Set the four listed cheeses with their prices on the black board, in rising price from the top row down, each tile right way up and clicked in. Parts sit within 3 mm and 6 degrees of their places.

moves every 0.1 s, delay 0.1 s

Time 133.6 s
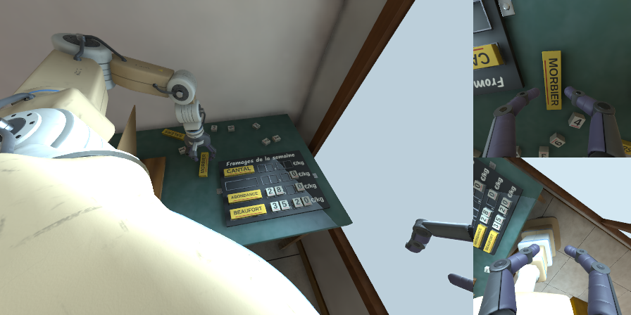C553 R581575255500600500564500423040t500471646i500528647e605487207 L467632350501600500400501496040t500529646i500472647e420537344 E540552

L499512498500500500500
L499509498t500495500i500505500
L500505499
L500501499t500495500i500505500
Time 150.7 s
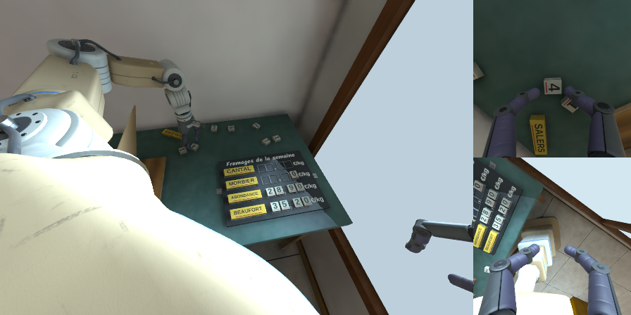C553 R581575254500600500564500423040t500471646i500528647e605487207 L451635375500600500464500407040t500529646i500472646e416539343 E540552

L500504498
L500501498t500495500
L500499499t500495500i500505500
Lt500495500i500505500
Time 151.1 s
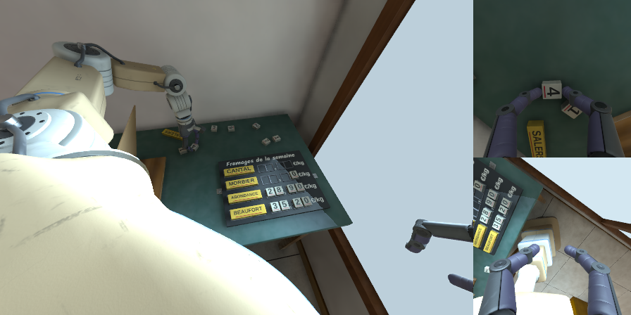C553 R581575254500600500564500423040t500471646i500528647e605487207 L451638374500600500464500407031t500524646i500476646e417541343 E540552

Lt500495498i500508498
Lt500483493i500526489
L500497499t500471486i500541477
L500489498t500468483i500545472
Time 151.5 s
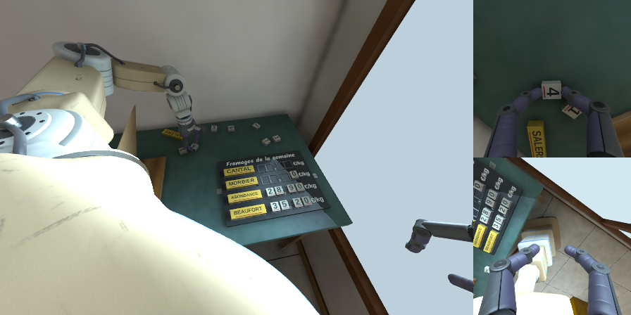C553 R581575254500600500564500423040t500471646i500528647e605487207 L451638374500600500464500407027t500521646i500478646e417541343 E540552

L502480498500502500500t500468483i500545473
L510475495500508500500e503488503
L521473493500516500500
L535478489500526501500
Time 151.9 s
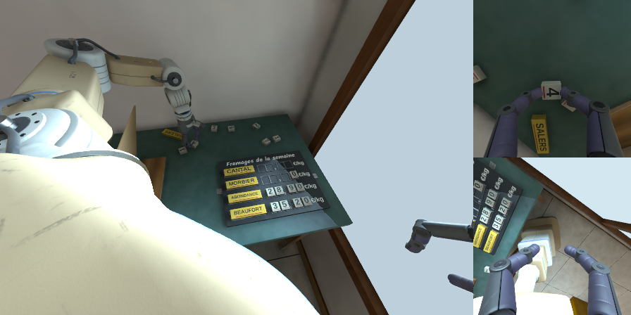C553 R581575254500600500564500423040t500471646i500528647e606487207 L453632374501600500459501409025t500520645i500478646e416538342 E540552

L546485486500535501500
L552490484500540500500
L557492482500543500500
L558494482500544500500e552492510
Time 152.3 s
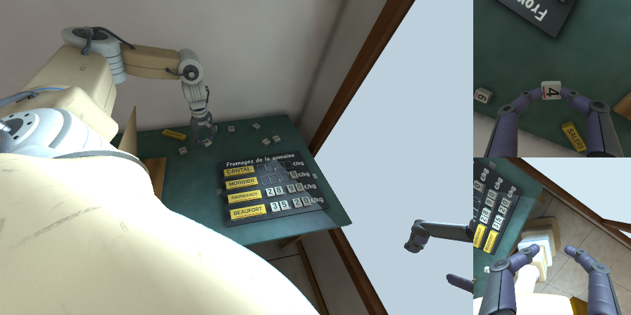C553 R581576254500600500564500423040t500471646i500528647e605487207 L471626369500600500421500438025t500520645i500478646e427535347 E540552

L558496481499544500500e555490507
L557496482500544500500e553493503
L556498483500543500500
L559499482500544499500
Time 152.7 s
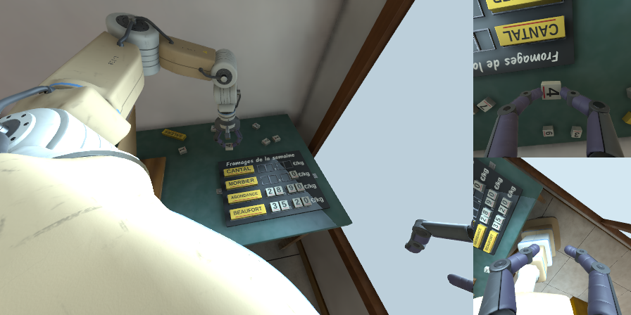C553 R580575254500600500564500423040t500471646i500528647e605487207 L496623361500600500400500501025t500520645i500478646e449531350 E540552

L558500482500543499500
L557502482500544500500
L555504482500543500500
L553507483500541499500
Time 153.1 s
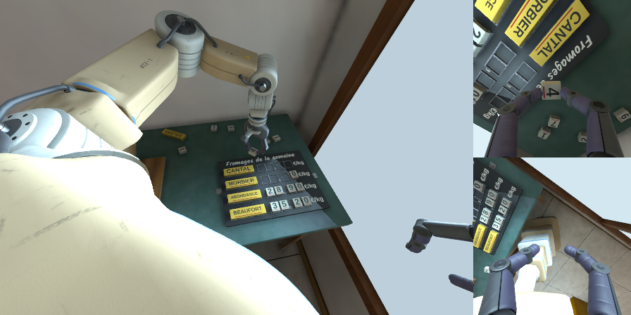C553 R580575254500600500564500423040t500471646i500528647e605487207 L525624353499600499428500569025t500520645i500478646e481531342 E540552

L548508485500538499500e552505468
L539508488501532499500e543507470
L528507491501523499500e531513475
L517506494500515499500e520515482
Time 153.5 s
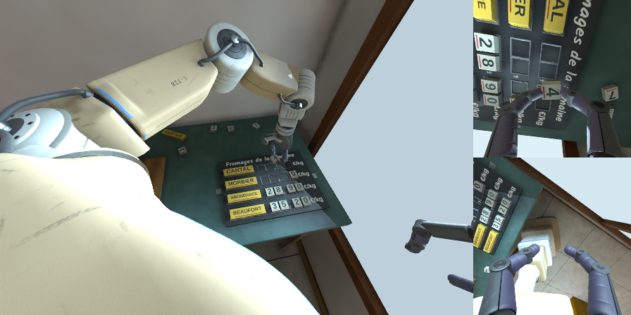C553 R580575254500600500564500423040t500471646i500528647e604487207 L545629347499600499472501596025t500520645i500478646e499534330 E540552

L509502497501508499500e511510489
L502501498501504499500
hold
L498498500
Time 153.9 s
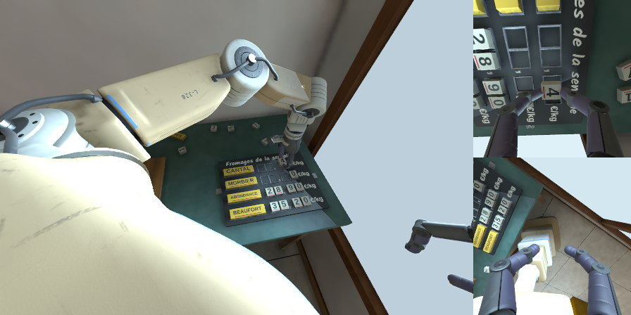C553 R580575254500600500564500423040t500471646i500528647e604487207 L549630346500600500484500599025t500520645i500478646e502537327 E540552

hold
L498499499
L497503499500499500500
L496507500
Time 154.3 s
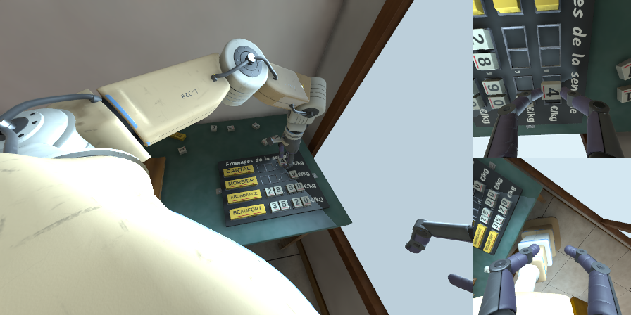C553 R580575254500600500564500423040t500471646i500528647e604487207 L549631346500600500484500599025t500520645i500478646e501537328 E540552

L497508500500499500500
L498507499
L498505499
L498505499
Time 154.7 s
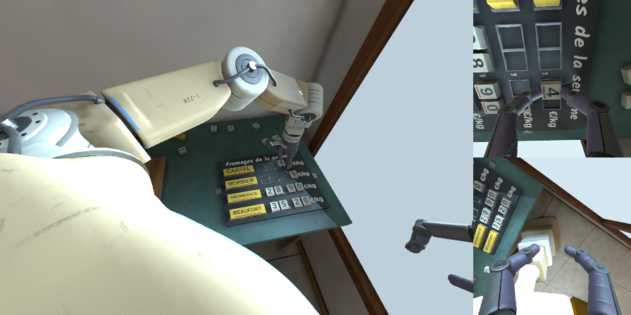C553 R580575254500600500564500423040t500471646i500528647e604487207 L549634346500600500483500598025t500520645i500478646e502539327 E540552

L498506499
L498507499
L498507499e504514495
Le504513495
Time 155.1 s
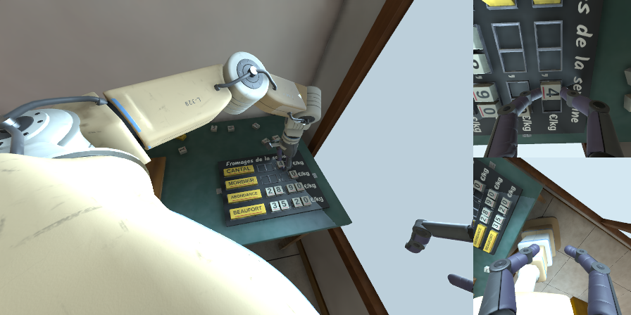C553 R580575255500600500564500423040t500471646i500528647e605487207 L549636347500600500483500598025t500519645i500478645e503541327 E540552

hold
hold
L499503499t500476489i500536482
L499500499t500492497i500514496
L499498499t500501500i500499500
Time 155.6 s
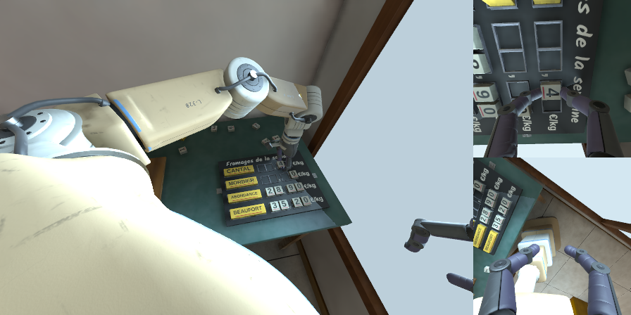C553 R581575255500600500564500423040t500471646i500528647e605487208 L549636347500600499482501598025t500519645i500478646e503543327 E540552

L499495499t500503500i500498500
L499489499t500504500i500496500
L497483499500499500500
L486481501500494501500t500503500i500498500
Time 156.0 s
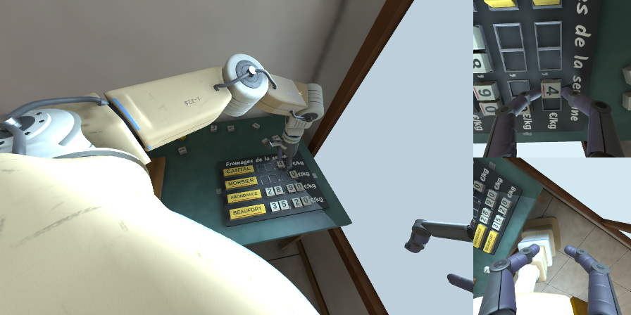C553 R580575254500600500564500423040t500471646i500528647e604487207 L549633347500600500482500598032t500523645i500474646e501540327 E540552

L474482504500488500500t500503501
L459485507500481500500t500504501i500499500e460485532
L447487510500476500500
L438489511499471500500i500499501
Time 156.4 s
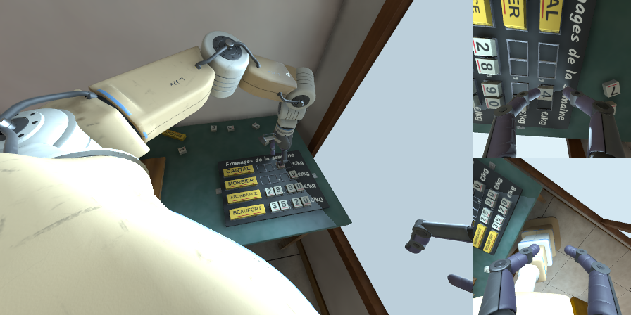C553 R580575254500600500564500423040t500471646i500528647e604487207 L539627349500600500466500594037t500527645i500473646e490534337 E540552

L435491512499469500500
L434495513499469500500e441497516
L433497513499468501500e441493511
L434498512499469501500e442496505
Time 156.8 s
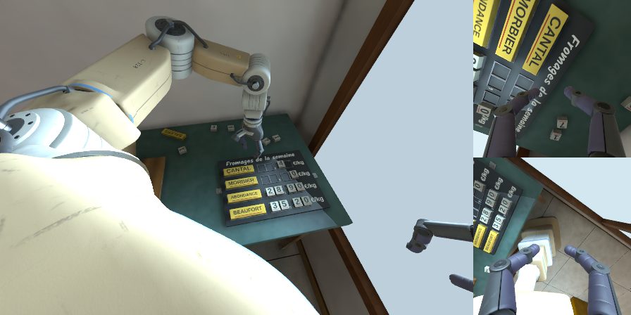C553 R580575254500600500564500423040t500471646i500528647e605487207 L512624354501600500428500569040t500528646i500472647e463532349 E540552

L435499512500469501500e441502500
L435500512500468500500e443504494
L435502512499469500500
L435503512499469501500
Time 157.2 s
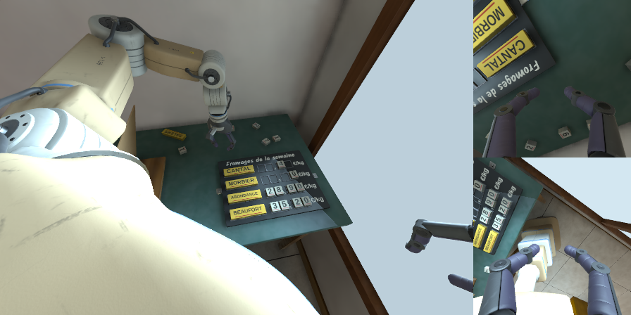C553 R580575254500600500564500423040t500471646i500528647e605487207 L483623361501600500404501528040t500528646i500472647e436531349 E540552

L437505512500470501500
L439508512500471501500
L444510510500472501500
L455510508501477501500
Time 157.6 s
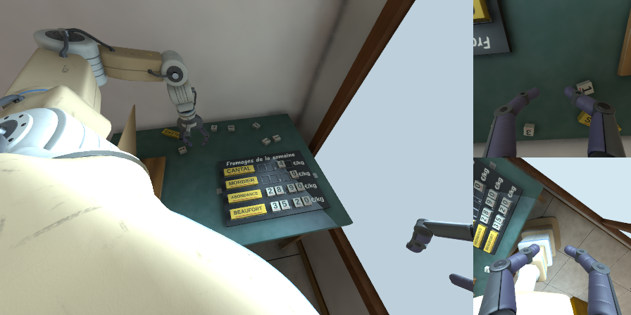C553 R581574254500600500564500423040t500471646i500528647e605487206 L453627367501600499403501477040t500528646i500472647e410536339 E540552

L466509506501483501500
L479506503500489501500
L489503501500494500500
hold
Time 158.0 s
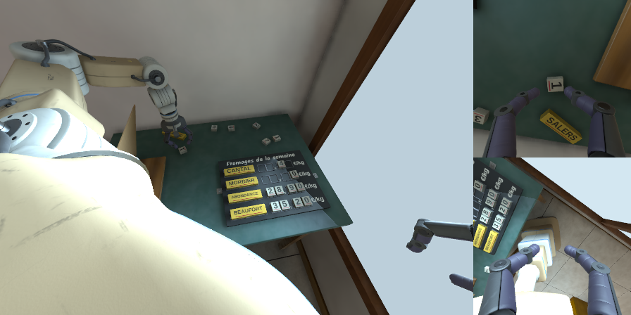C553 R581574254500600500564500423040t500471646i500528647e605487206 L440631370500600499410500456040t500528646i500472647e406538336 E540552

L499499499
hold
hold
L500506497
L500513496
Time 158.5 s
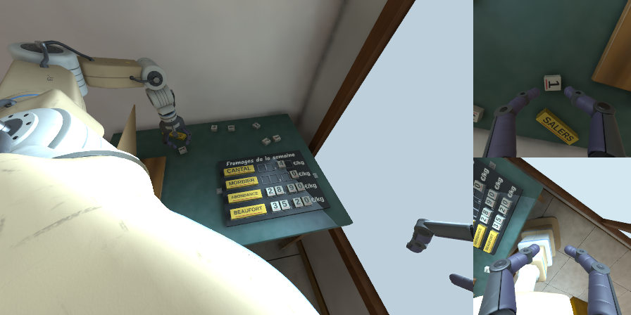C553 R581574254500600500564500423040t500471646i500528647e605487207 L439632370501600500411500454040t500528646i500472647e405538336 E540552

L500513497
L500508498t500496501i500506500
L500504498
L500501499t500495500
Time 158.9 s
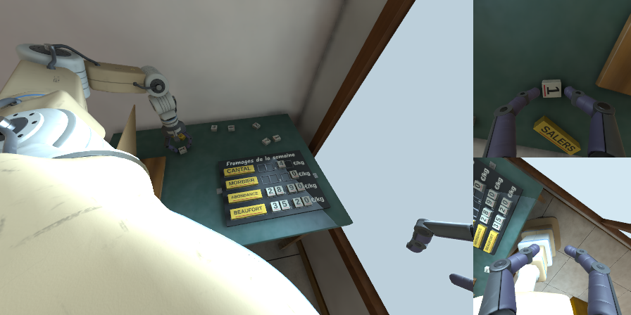C553 R581574254500600500564500423040t500471646i500528647e605487206 L439637369500600499411500454039t500528646i500473647e406539336 E540552

Lt500494500i500506500
Lt500494500i500506500
Lt500493498i500510497
Lt500481492i500529487
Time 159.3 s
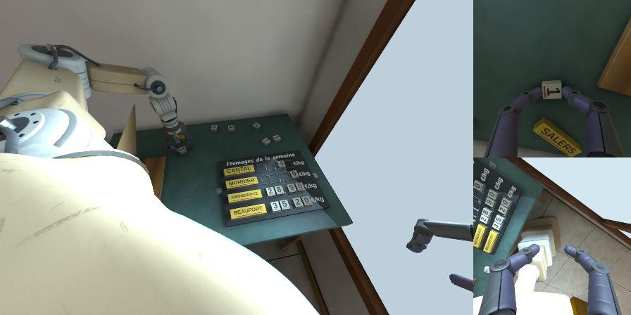C553 R581574254500600500564500423040t500471646i500528647e605487207 L439638370501600500411500454029t500523647i500477648e407540337 E540552

L500497498t500470484i500544474
L500489498t500467482i500546470
L502480498501501500500i500547470
L510474496500506500500
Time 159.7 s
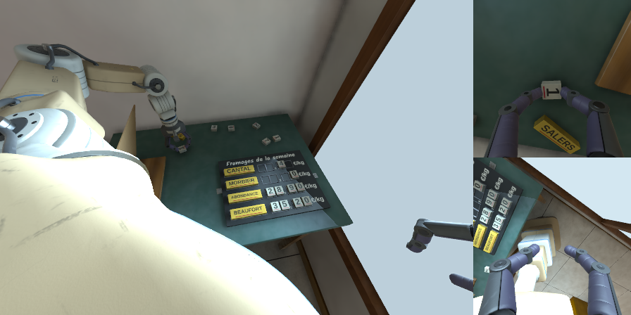C553 R581574254500600500564500423040t500471646i500528647e605487206 L439635369501600500411500455025t500520645i500479647e406539336 E540552

L521473492500513501500
L536478488500522501500
L549484485500529500500e528491517
L557489483499533500500e538489522
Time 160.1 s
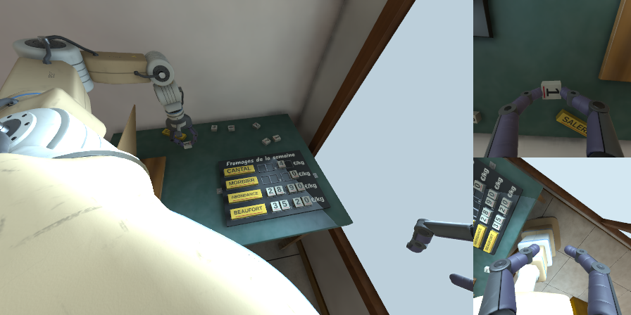C553 R581574255500600500564500423040t500471646i500528647e605487207 L451626366500600500402500478025t500520645i500479647e408537338 E540552

L560493481499535500500e546491522
L560495480500536500500e550494519
L561496480500536499500e553494516
L560498481500536499500
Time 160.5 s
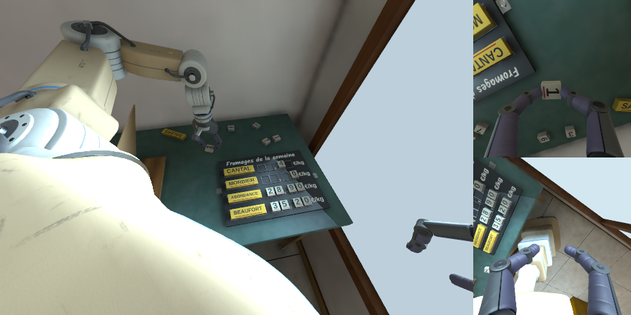C553 R581574254500600500564500423040t500471646i500528647e605487207 L477623358499600500405499532025t500520645i500478647e427533347 E540552

L560500481500535499500
L559502481500535500500
L560503481500536500500
L558506481500534500500e561500492
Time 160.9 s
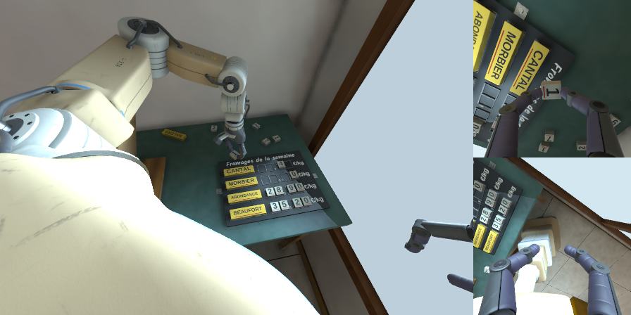C553 R580575254500600500564500423040t500471646i500528647e605487207 L503625350499600500435500576025t500520645i500478647e452532350 E540552

L553508482500531499500
L542508486500526499500
L530509490500520499500
L519506493500513499500
